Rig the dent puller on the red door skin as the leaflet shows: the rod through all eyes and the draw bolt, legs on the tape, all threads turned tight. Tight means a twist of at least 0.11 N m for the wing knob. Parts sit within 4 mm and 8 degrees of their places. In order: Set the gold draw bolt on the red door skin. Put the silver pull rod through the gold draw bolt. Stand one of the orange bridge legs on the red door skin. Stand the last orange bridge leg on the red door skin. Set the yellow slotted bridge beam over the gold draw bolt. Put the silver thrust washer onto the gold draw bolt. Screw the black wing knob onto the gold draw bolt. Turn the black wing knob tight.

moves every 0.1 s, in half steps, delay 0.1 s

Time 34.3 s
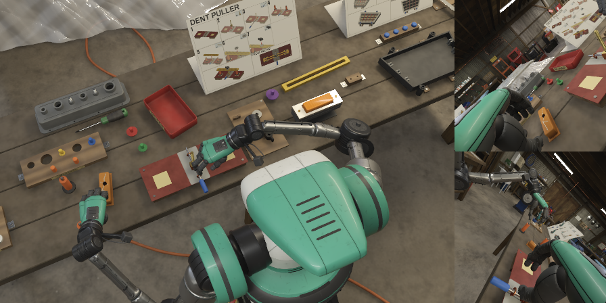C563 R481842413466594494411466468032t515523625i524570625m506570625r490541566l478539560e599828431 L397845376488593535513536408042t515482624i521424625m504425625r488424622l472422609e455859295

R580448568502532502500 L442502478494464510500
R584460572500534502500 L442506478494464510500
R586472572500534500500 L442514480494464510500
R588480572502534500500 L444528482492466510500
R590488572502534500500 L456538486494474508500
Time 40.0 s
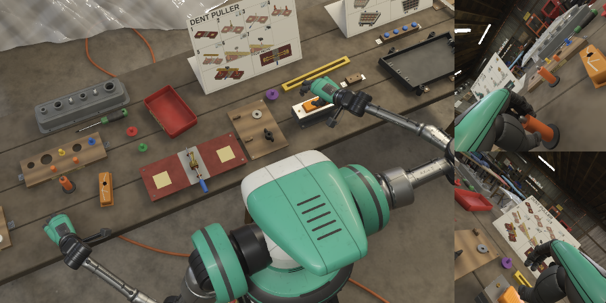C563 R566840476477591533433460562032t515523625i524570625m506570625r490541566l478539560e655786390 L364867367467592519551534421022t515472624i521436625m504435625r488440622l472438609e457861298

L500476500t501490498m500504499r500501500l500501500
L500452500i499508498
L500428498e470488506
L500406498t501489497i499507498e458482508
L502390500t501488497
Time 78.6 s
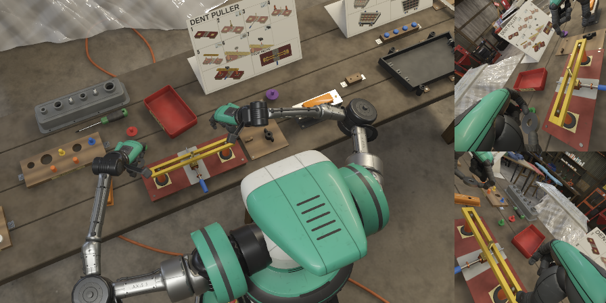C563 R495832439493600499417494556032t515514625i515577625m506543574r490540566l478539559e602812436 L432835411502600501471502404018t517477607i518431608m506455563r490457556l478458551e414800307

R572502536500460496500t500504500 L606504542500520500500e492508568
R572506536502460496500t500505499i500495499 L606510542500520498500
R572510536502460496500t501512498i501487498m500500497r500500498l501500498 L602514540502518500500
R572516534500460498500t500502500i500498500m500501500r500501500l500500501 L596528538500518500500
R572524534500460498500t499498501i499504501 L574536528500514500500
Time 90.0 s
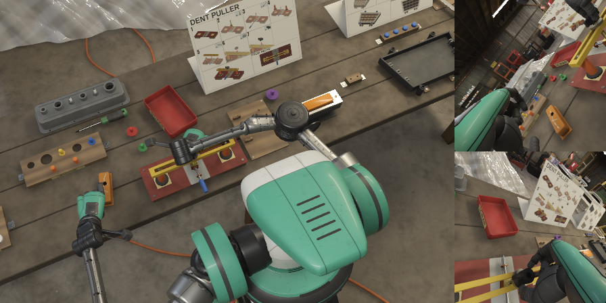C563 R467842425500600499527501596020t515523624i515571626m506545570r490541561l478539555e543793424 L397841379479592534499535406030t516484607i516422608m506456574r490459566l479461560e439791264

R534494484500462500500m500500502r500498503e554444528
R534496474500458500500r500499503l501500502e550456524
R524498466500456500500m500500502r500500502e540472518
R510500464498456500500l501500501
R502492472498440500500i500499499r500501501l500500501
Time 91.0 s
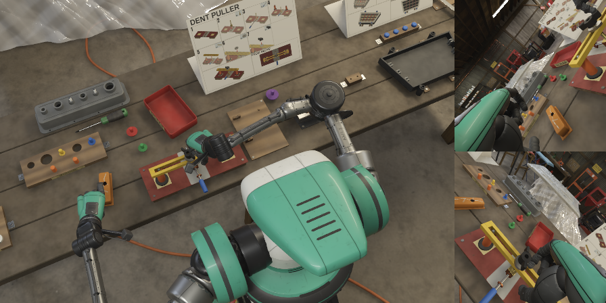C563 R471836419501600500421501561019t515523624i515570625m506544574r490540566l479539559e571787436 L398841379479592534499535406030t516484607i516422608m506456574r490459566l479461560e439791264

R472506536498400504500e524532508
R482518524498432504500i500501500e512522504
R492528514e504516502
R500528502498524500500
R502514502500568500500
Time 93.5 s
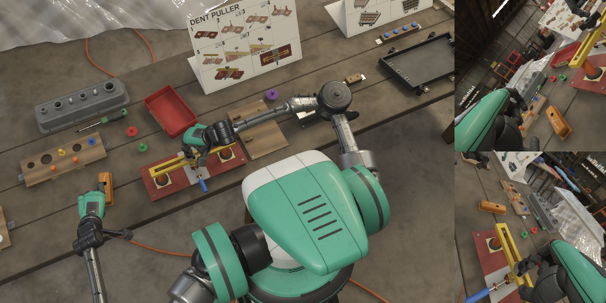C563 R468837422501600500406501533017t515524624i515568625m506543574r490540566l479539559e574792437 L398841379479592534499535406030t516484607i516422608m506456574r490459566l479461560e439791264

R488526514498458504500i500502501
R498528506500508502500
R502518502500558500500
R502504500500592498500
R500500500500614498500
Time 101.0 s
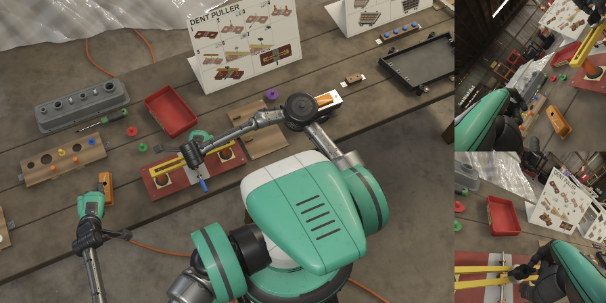C563 R472842422499600500505500600012t516529623i516568625m506544572r491540564l479539558e551786429 L398841379479592534499535406030t516484607i516422608m506456574r490459566l479461560e439791264

R506496464500452500500i499502501m500500502r500500502
R500488476498426500500
R496474494498396500500e584490532
R488474518498380502500e600500534
R478482534498380502500i500497499e586512526
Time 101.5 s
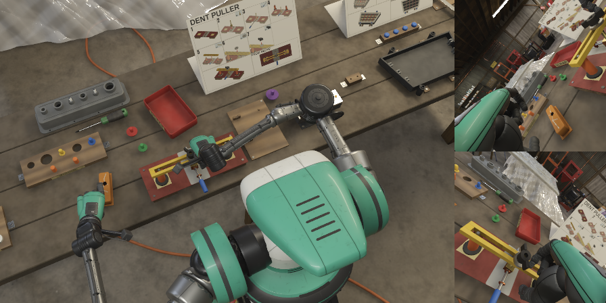C563 R473839416500600500444500583020t515523624i515572626m507543574r491540566l479539559e566784435 L397841379479592534499535406030t516484607i516422608m506456574r490459566l479461560e439791264

R472492540498388502500e564520518
R470498536498398502500e540528512
R474506530498412504500e518536508
R484520520498446504500i500501500e504530504
R496532510498486502500e500526502
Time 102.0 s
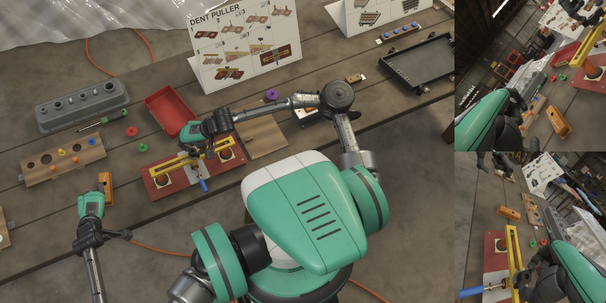C563 R466838424500600500401500510019t515523624i515569625m507543574r491540566l479539559e575791437 L397841379479592534499535406030t516484607i516422608m506456574r490459566l479461560e439791264

R502524502500540500500e492522500
R502512500500580500500
R500500500502608500500
R500498500502622500500
R500498500502628498500e408478470
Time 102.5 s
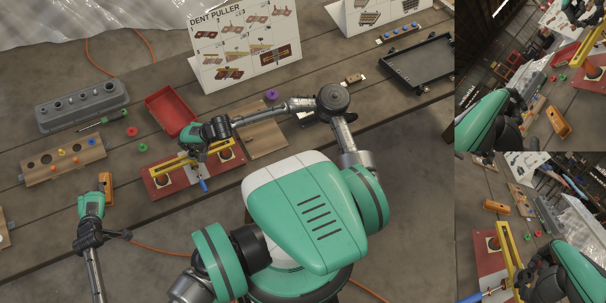C563 R467842425500600499418500558019t515523624i515571625m507543574r491540566l479539559e567791436 L398841379479592534499535406030t516484607i516422608m506456574r490459566l479461560e439791264

R500498500502632498500
R500498500502632498500t501501500e392492449
R502498498502632498500i500499501
R512496494502590498500
R528498488502526498500e494496496
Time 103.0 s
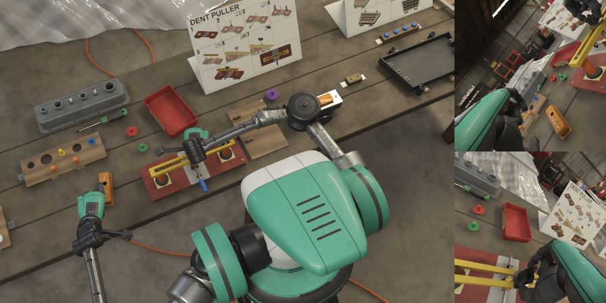C563 R467842425498600499514501599019t515523624i515571626m507543574r491540566l479539559e545791425 L397841379479592534499535406030t516484607i516422608m506456574r490459566l479461560e439791264

R536498482502476498500e536468518
R534498474502460498500e542454518
R522498466500456500500i499499499e536464514
R508500462498456500500
R500490470498436500500
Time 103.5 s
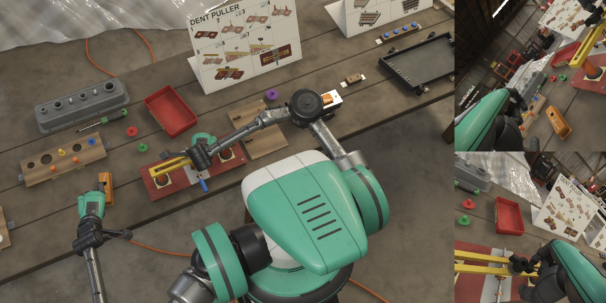C563 R473842419499600500493500600019t515524624i515571626m507543574r491540566l479539559e553784429 L398841379479592534499535406030t516484607i516422608m506456574r490459566l479461560e439791264

R498476486498406500500
R494472508500384500500
R482478528498380502500i501498499
R472488540498386502500
R470496540498392504500
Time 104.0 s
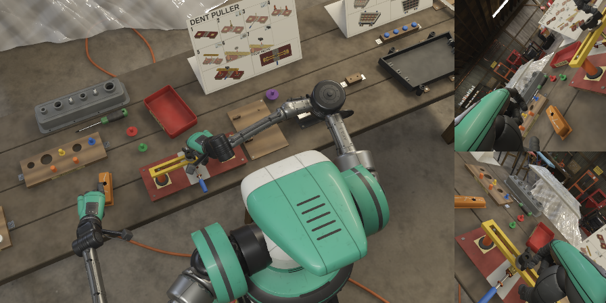C563 R471837419501600500420501560018t515524624i515569625m507543574r491540566l479539559e572787436 L398841379479592534499535406030t516484607i516422608m506456574r490459566l479461560e439791264

R472504536498400504500i500501501e524530508
R482518524498432504500e510522504
R492530514e502516502
R500528504500524500500
R500512502500568500500
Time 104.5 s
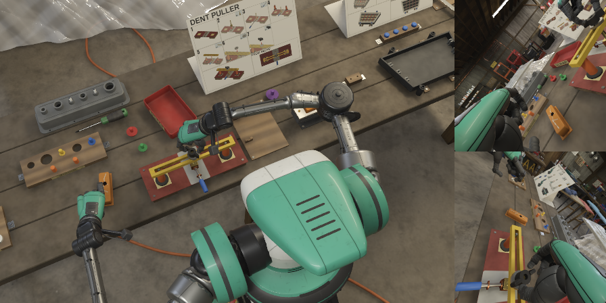C563 R466841425500600500400500508018t515524624i515570626m507543574r491540566l479539559e574791437 L397841379479592534499535406030t516484607i516422608m506456574r490459566l479461560e439791264

R500500498500596500500
R500500498500614500500
R500500500502626498500t500499500e416472472
R500500500502630498500
R500498500502630498500e392488451
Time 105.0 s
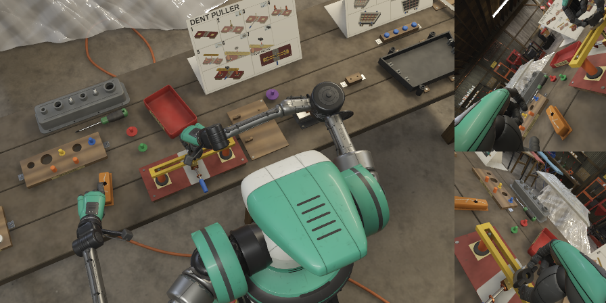C563 R467842425499600499444501583019t515523624i515570626m507543574r491540566l479539559e560785432 L398841379479592534499535406030t516484607i516422608m506456574r490459566l479461560e439791264

R502500498502630496500i499500499
R502498498502616496500t500501500
R502498496502572496500
hold
R504498500500506498500
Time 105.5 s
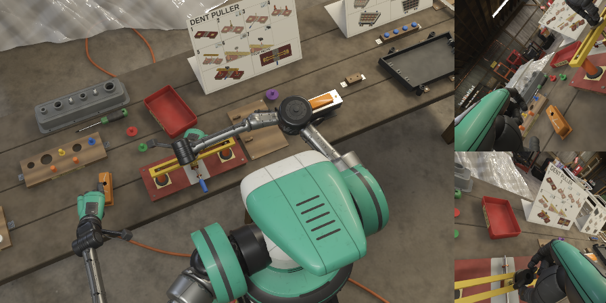C563 R466842425499600500526500596019t515523624i515571625m507543574r491540566l479539559e542787423 L397841379479592534499535406030t516484607i516422608m506456574r490459566l479461560e439791264

hold
hold
R514500492500482500500i500499501
R528500484500466500500
R536500476500456502500e554484532
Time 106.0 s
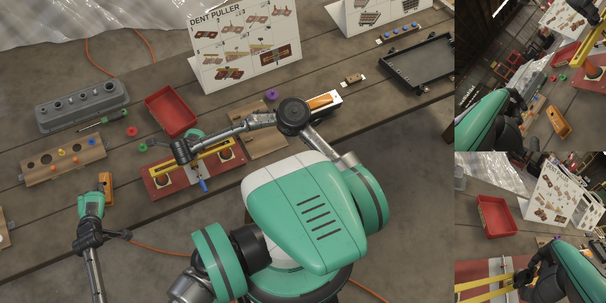C563 R468842424500600500520500598019t515523624i515571625m507543574r491540566l479539559e546787426 L397841379479592534499535406030t516484607i516422608m506456574r490459566l479461560e439791264

R530500468500456500500
R518500464500456500500
R504498464498452500500
R498484478498426500500i500498499
R496474494498396500500e584488532
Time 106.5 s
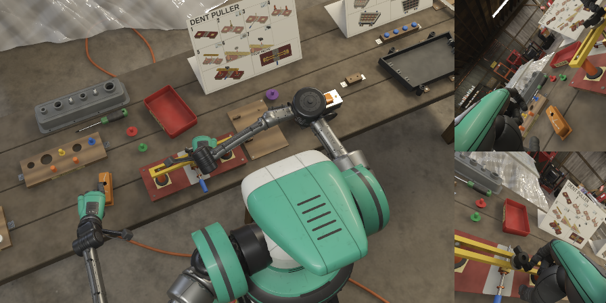C563 R473842416499600500480500598019t515523624i515572626m507543574r491540566l479539559e557784431 L398841379479592534499535406030t516484607i516422608m506456574r490459566l479461560e439791264

R488472518498378502500i501497499e600498534
R478480536498376502500e588508526
R472490542498388504500e566518518
R472500538498400504500e538528512
R474508530498414504500i499501500e514538508
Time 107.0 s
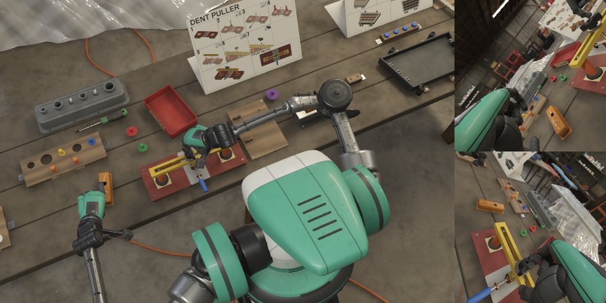C563 R469838422501600500407501537018t515523624i516569625m507543574r491540566l479539559e574786437 L398841379479592534499535406030t516484607i516422608m506456574r490459566l479461560e439791264

R484520520500446504500
R494530508500488502500e502532504
R502524502500540500500e496524502
R502510500500580500500
R500498500500608500500
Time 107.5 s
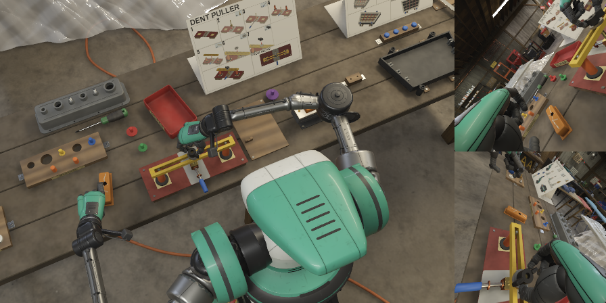C563 R466842425500600500403500524018t515524624i515570625m507543574r491540566l479539559e573792437 L398841379479592534499535406030t516484607i516422608m506456574r490459566l479461560e439791264

R500498498500622498500
R500498498502628498500e410478470
R500498500504630498500i500501501
R500498500504632498500t501500500e390492447
R502500498502632498500
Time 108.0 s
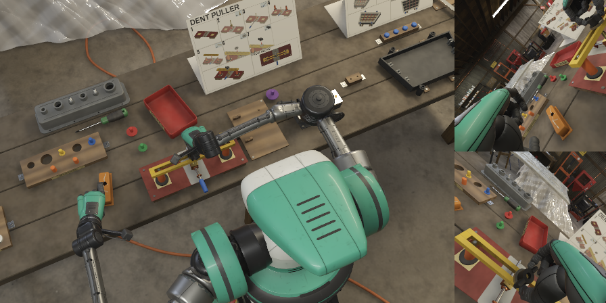C563 R466842425499600499471501596019t515523624i515571626m507543574r491540566l479539559e553789430 L397841379479592534499535406030t516484607i516422608m506456574r490459566l479461560e439791264

R512498492502590498500
R528498488502526498500
R536498482502476498500i500499499e536478520
R534498474500460500500e546474524
R522498466500456500500
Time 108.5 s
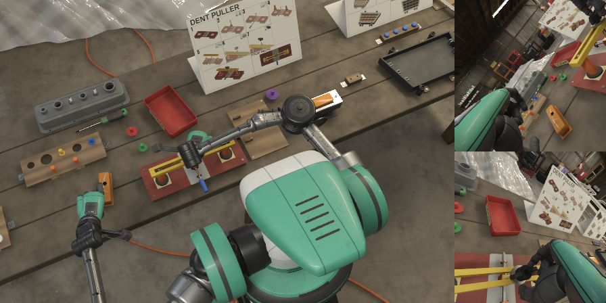C563 R472843421499600500505500600019t515523624i515571625m507543574r491540566l479539559e550787428 L398841379479592534499535406030t516484607i516422608m506456574r490459566l479461560e439791264

R508498462500456498500i500498500
R500492472500436498500
R498478486498406500500e576484530
R494472508498384502500i500497499e600494536
R482476528498380502500i500496499e592512530
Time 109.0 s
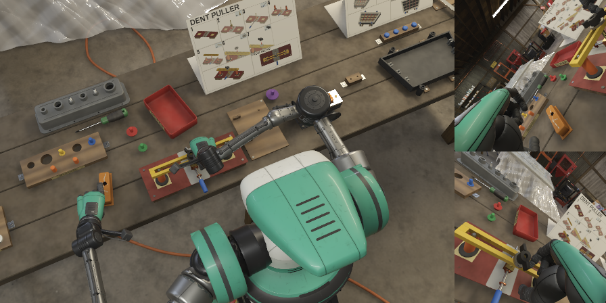C563 R473840416500600500451500587019t515524624i515571626m507543574r491540566l479539559e564785434 L397841379479592534499535406030t516484607i516422608m506456574r490459566l479461560e439791264

R474488540498386502500e570518520
R470496538498396502500e546518512
R472502534498404502500i500501500e524528508
R480512524498430504500e512536506
R492528514498466504500e506532504
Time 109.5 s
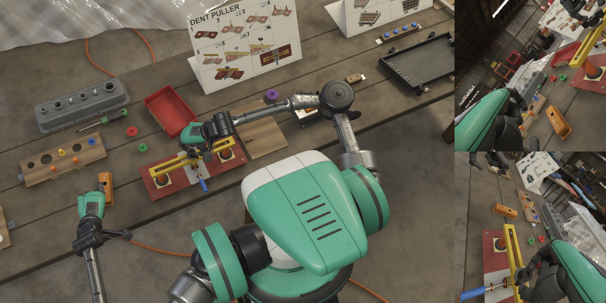C563 R467838424501600500401501515018t515524624i515569625m507543574r491540566l479539559e574791437 L397841379479592534499535406030t516484607i516422608m506456574r490459566l479461560e439791264

R500530506498516502500e502522502
R502516502500562500500
R500504498500592500500
R498498498502604498500i500501501
R500500500502608498500
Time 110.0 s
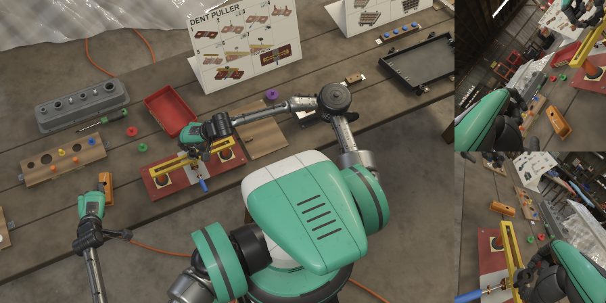C563 R466843425499600499412500548018t515523624i515570625m507543574r491540566l479539559e570790436 L398841379479592534499535406030t516484607i516422608m506456574r490459566l479461560e439791264

R500498502502608498500e418480472
R502500500502600500500
R502498500502586498500
R502500498502574498500
R500500498500568498500i499499499e440500468
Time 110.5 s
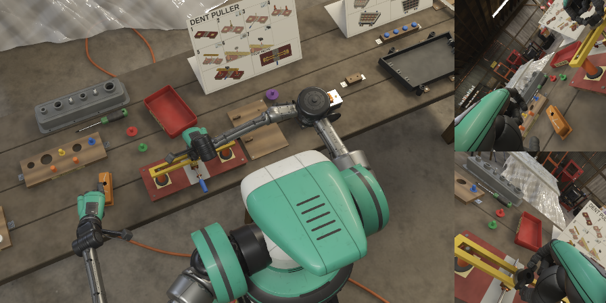C563 R466842425499600499475500597020t512523624i516571626m507543574r491540566l479539559e553789430 L397841379479592534499535406030t516484607i516422608m506456574r490459566l479461560e439791264

R502500498500554498500t504501500
R502498500500530498500t505501500i498498499
Rt509501500
Rt511502501
Rt513502501
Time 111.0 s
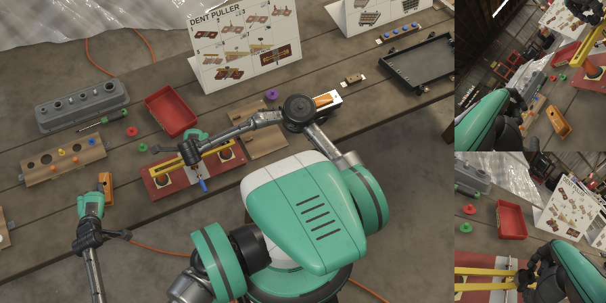C563 R466843425499600499504501600020t507522624i517571625m507543574r491540566l479539559e547789427 L397841379479592534499535406030t516484607i516422608m506456574r490459566l479461560e439791264

R502498500500496500500t514500501i496501500
R502500500500462500500t516500500
R500500502500424500500t517500500
R502500502500400500500i497502499e580494538
R500498502500392502500t510500499
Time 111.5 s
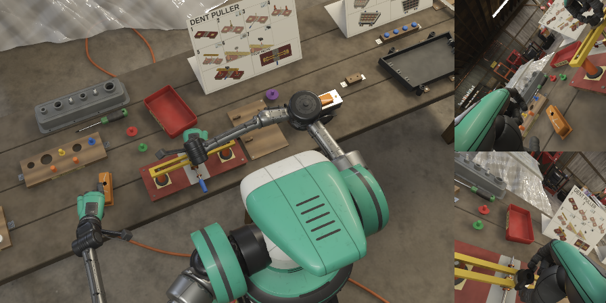C563 R466843425500600499461501592021t522521624i514572625m507543574r491540566l479539559e557788432 L398841379479592534499535406030t516484607i516422608m506456574r490459566l479461560e439791264

R500498502500390502500t504500500i499502500
R498498500498390502500t493499500i500501500e576518524
R498500500498392502500t490499500i501500500
R498498500498394504500
R500498500498396504500
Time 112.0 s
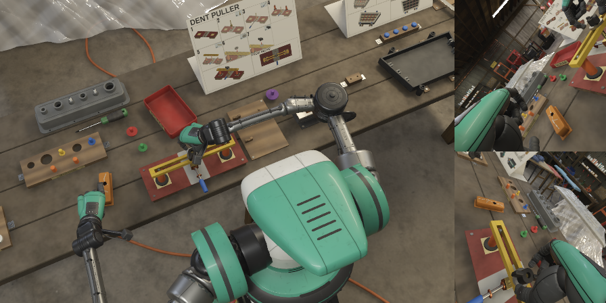C563 R466843425501600500403501525023t517521624i515573625m507543574r491540566l479539559e573793437 L398841379479592534499535406030t516484607i516422608m506456574r490459566l479461560e439791264

R500498500498398504500t498500500
R498498500498396504500
R496498500498394504500
R498498498498408502500
R498498498500430502500e452512486
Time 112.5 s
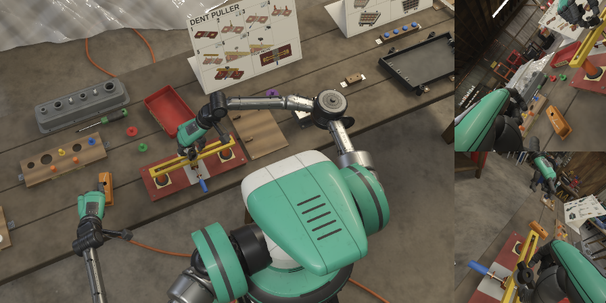C563 R466843425500600499418500443023t515521624i515573625m507543574r491540566l479539559e567803436 L398841379479592534499535406030t516484607i516422608m506456574r490459566l479461560e439791264

R500498500500454502500
R500498500500468502500
R502498500500480500500
R500500500
hold
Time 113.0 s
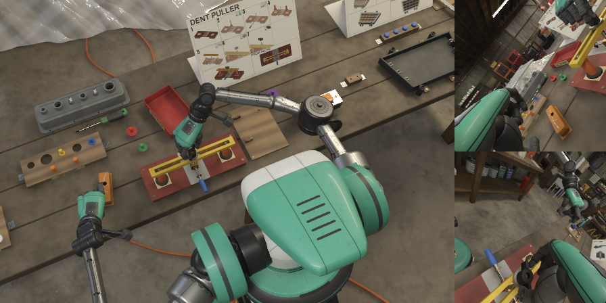C563 R466842425499600499436499423023t515521624i515573625m507543574r491540566l479539559e561804434 L398841379479592534499535406030t516484607i516422608m506456574r490459566l479461560e439791264

hold
hold
R500500500500488500500
R500500500500478500500
R500500498500476500500
R500498498500482500500
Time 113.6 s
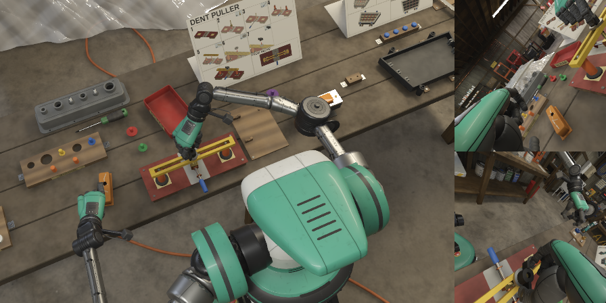C563 R466843425500600500443500418023t515521624i515573625m507543574r491540566l479539559e558804433 L398841379479592534499535406030t516484607i516422608m506456574r490459566l479461560e439791264

R500498500500490500500t500503500i500498500
R500498500500496500500t501507499i501493499m500500497r499500498l500500498
Rt500505500i500496500r500500497
Ri500497500m500500497l501500497
R500500500t500501500i500499500m500500497r500500497
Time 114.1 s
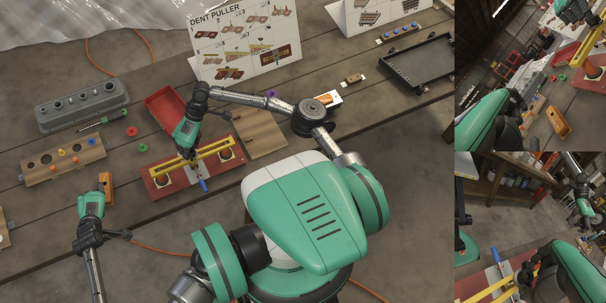C563 R466842425500600500449499414016t516525624i515569625m507543572r490540564l478539558e557804432 L398841379479592534499535406030t516484607i516422608m506456574r490459566l479461560e439791264

R500488500t500502500i500498500m500500497l500501498
R500468500r500501498
R512450508500506502500
R534444518500518506500t499497500i500502500m500500501r500501500e554474524
R560452536500534510500t499494500i499506500m500500505r500500505l501499504
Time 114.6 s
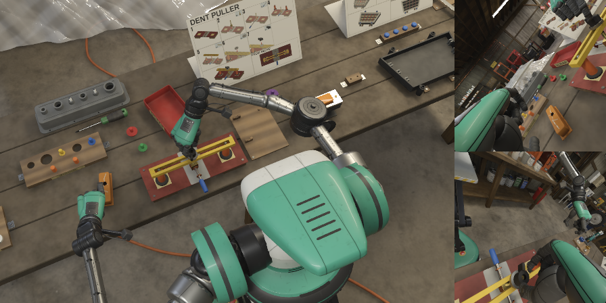C563 R467836426499600500446499416014t516527624i515567625m507543568r490541561l478540555e561800434 L397841379479592534499535406030t516484607i516422608m506456574r490459566l479461560e439791264

R584470550498548512500
R600486558498558514500m499500504l501499503
R604494558498560516500l500500501
R602496556498560516500e658506489
R600498556498560516500
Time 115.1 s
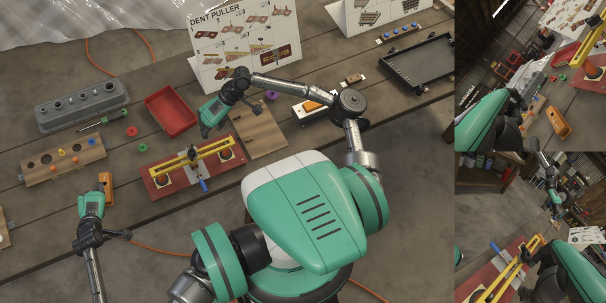C563 R488830439486599502416490447022t515521624i515573625m506543574r490540566l479539559e598802438 L398841379479592534499535406030t516484607i516422608m506456574r490459566l479461560e439791264

R602500556500560514500
R602502558500560514500
R600500558498560516500
R600502558498560516500
R600504558500560516500
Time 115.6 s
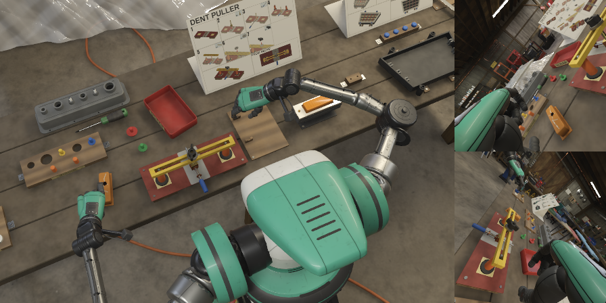C563 R513830454476596511403476495022t515521624i515573625m506543574r490541566l479539559e630802425 L398841379479592534499535406030t516484607i516422608m506456574r490459566l479461560e439791264

R600506558500560514500
R598510556500560514500
R598512556500560516500
R594520554500558516500
R588528552498556514500
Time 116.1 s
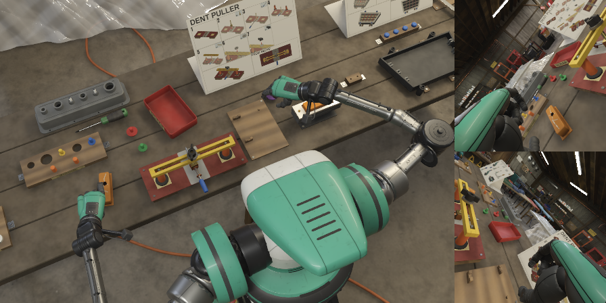C563 R538832469471593525418463543022t515521624i515573625m506543574r490541566l479539559e648799406 L398841379479592534499535406030t516484607i516422608m506456574r490459566l479461560e439791264

R568536540498542510500
R540542524500526506500
R514536510
hold
R500504502
